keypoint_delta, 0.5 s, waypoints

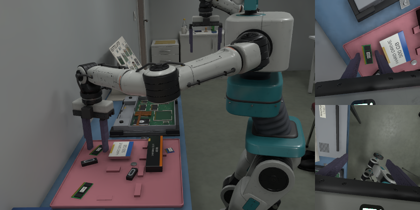R 232 284 1538, 0 100 0, 100 0 -4, 128. L -225 486 912, 0 100 0, 94 0 -34, 49. Base. Camera 503, -1 35 94, 100 4 0

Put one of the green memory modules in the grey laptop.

L500495500478500508523500492
